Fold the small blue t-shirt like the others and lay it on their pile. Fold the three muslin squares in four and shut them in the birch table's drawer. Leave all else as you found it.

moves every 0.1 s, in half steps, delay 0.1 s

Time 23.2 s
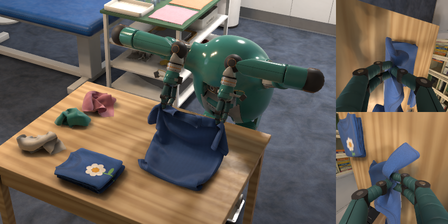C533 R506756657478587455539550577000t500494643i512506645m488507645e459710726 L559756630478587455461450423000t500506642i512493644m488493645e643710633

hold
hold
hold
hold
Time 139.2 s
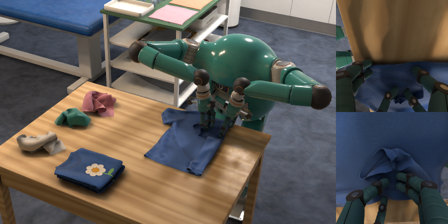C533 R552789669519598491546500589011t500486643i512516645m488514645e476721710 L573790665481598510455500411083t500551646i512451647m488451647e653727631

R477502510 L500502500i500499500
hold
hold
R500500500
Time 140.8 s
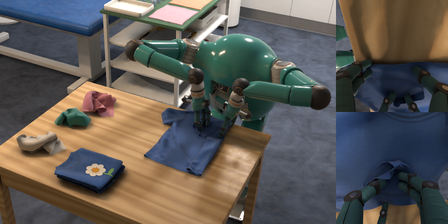C533 R548789671519598491546500589023t500479645i512520646m488520646e474722713 L573790665483598512455503411084t500551645i512450647m488451647e652727631

Lt500499501
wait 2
R496500500t500497500i500503500m500503500
R490500503t500498500i500502500m500502500
R482502506i500501500m500501500 L500504500
R479502508
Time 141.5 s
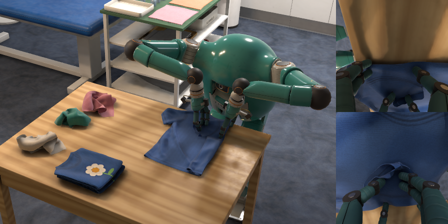C533 R546789671519598491546500589027t500478645i512522646m488522646e472722715 L573790665483598512455503411084t500551646i512450647m488451647e652727631

R477502508t500506498i500496499m500495499
R477502508t500513496i500490497m500490497
R475502508t500519493i500485495m500485495
R473500508t500514495i500489497
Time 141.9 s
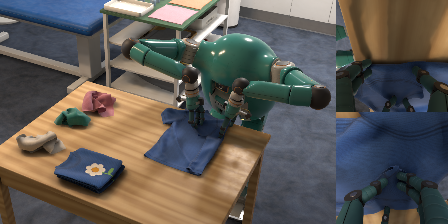C533 R541790673519598491545500589006t500490641i512513644m488513644e469723719 L573790665483598512455503411084t500551646i512450647m488451647e652727631

R473500508t500504500i500496500m500496500
R473502508t500484506i500511504m500512504
R473502510
R477500508
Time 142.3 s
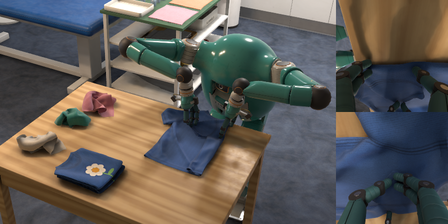C533 R535790675519598491545500589016t500483644i512516646m488516646e465724725 L573790665483598512455503411084t500551646i512450647m488451647e652727631

R488500505i500505501
Ri500502501
Ri500501500
Rt500498500i500502500m500502500
R498492500500498500500t500497500i500503500m500503500
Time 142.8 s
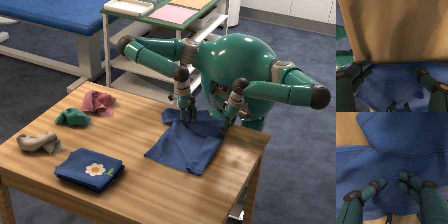C533 R533790676519598491546500589025t500479645i512520646m488520646e465724726 L573790665483598512455503411084t500551646i512450647m488451647e652727631

R496480500500494502500t500498500i500502500
R492468501501490506500t500497500i500503500m500503500 Lt500499500
R490458499501486508500
R488458497501484508500t500498500
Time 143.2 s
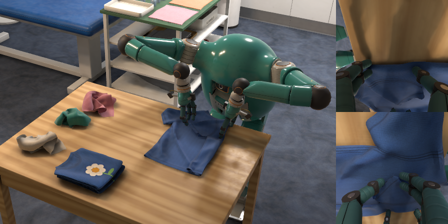C533 R532784676516598492539501592032t500475645i512524647m488524646e465721727 L573790665483598512455503411084t500551645i512450647m488451647e652727631

R486462497501482508500
R481470494501478506500
R479476490501474506500
R472484482501472508500
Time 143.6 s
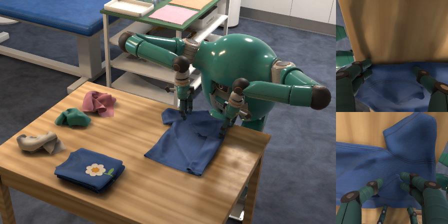C533 R528777675512599494524503597033t500474645i512524647m488524646e466719727 L573790665483598512455503411084t500551645i512450647m488451647e652727631

R468486475501468508500
R463486467501468506500
R461486461501468506500e507498487
R458490455501468508500e511496483
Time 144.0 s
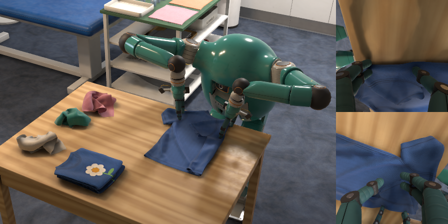C533 R520773668508600498500502600033t500474645i512524647m488524646e467719725 L573790665483598512455503411084t500551645i512450647m488451647e652727631

R456490452501466508500
R456492450501466508500
R455494448501468508500 L500502502
R460496449499468508500
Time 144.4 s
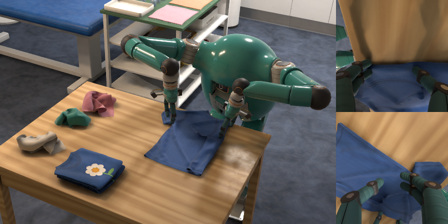C533 R511772658503600500475501597033t500474645i512524647m488524646e470720720 L573790665483598512455503411084t500551645i512450647m488451647e652727631

R464498453499468506500 L500504500
R468500455500468504500
R472502456500466502500
R472502456498466502500
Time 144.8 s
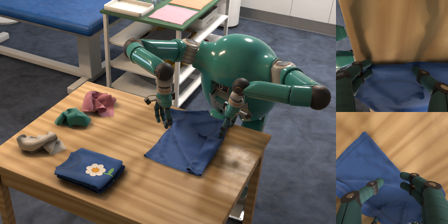C533 R503771648501600501453500588033t500474645i512524647m488524646e473722714 L573790665483598512455503411084t500551645i512450647m488451647e652727631

R472502456498466502500 L500504502
R474502458498466500500 Lt500500501
R474504458498468500500
R474506458500468502500
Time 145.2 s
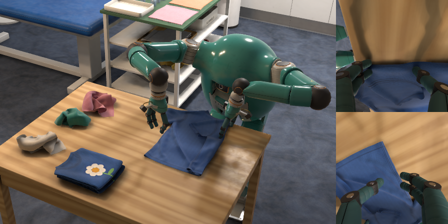C533 R498772639501600500432500574033t500474645i512524647m488524646e477724709 L573790665483598512455503411084t500551646i512450647m488451647e652727631

R476508458500466502500
R476510458500466500500 Lt500499500
R476510458498466500500 L500504500
R481510463498472502500
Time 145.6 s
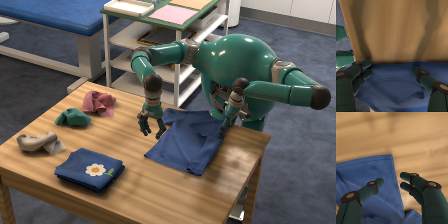C533 R493774630500600500416500554033t500474645i512524647m488524646e483727702 L573790665483598512455503411084t500551646i512450647m488451647e652727631

R485508471498478502500
R491504483500488500500
R496502494500496500500
hold
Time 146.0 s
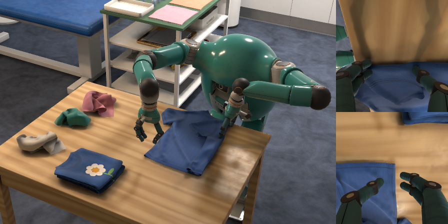C533 R490775626500600500411500545033t500474645i512524647m488524646e486728698 L573790665483598512455503411084t500551646i512450647m488451647e652727631

R500500500
hold
R502508498 Lt500500499
R504518500t500501500i500499500m500499500
R506530499t500503499i500497499m500498500
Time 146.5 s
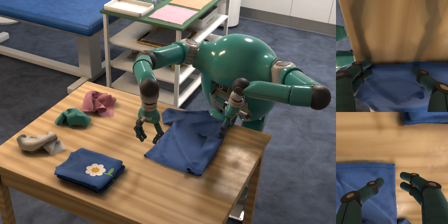C533 R491776625500600500411500546033t500474645i512524647m488524646e486729699 L573790665483598512455503411084t500551645i512450647m488451647e652727631

R506538499t500501500i500499500m500500501
R506542499498498500500t500503500i500498500m500498500
R504538500t500500501i500500501m500499500 Lt500499501
R500534500 L500504502
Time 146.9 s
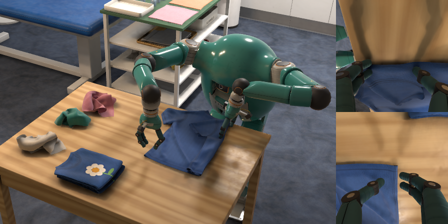C533 R492784625500600499411500545029t500477645i512523646m488523647e484733699 L573790665483598512455503411084t500551645i512450647m488451647e652728631

R500530500t500499500e498504498
R500524500e498504500
R500516500
hold
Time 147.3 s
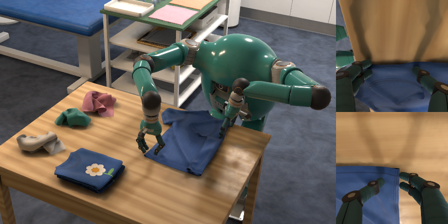C533 R492790625500600499411500545030t500476645i512523647m488523647e483734699 L573790665483598512455503411084t500551645i512450647m488451647e652727631

hold
hold
L500504500
R500504500
hold
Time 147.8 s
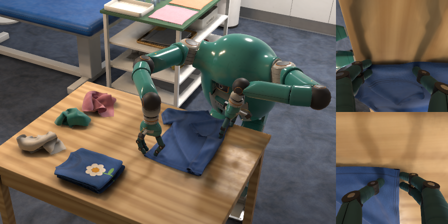C533 R492791625500600499411500545030t500476645i512523647m488523647e483734699 L573790665483598512455503411084t500551645i512450647m488451647e652727631

R498506500
R498506498
R500508500
Rt500501500i500498499m500499500
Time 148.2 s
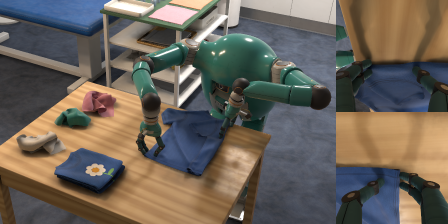C533 R492791625500600499411500545029t500477645i512523647m488523647e483735699 L573790665483598512455503411084t500551645i512450647m488451647e652727631

R502506498t500510497i500490497m500492498
R504506498502500500500t500519493i500483494m500485495
R504506498t500527487i500478491m500478491 Lt500498501
R504504498t500522489i500481492m500481492
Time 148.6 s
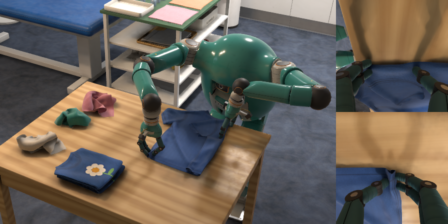C533 R493792625500600499411500545000t500494639i512508642m488509642e484735699 L573790665483598512455503411084t500551646i512450647m488451647e652727631

R506502497t500514494i500487496m500487496
R506502497t500514494m500487496
R506504496t500515493i500486495m500486495
R506504496t500516491i500485493m500485493 Lt500499500
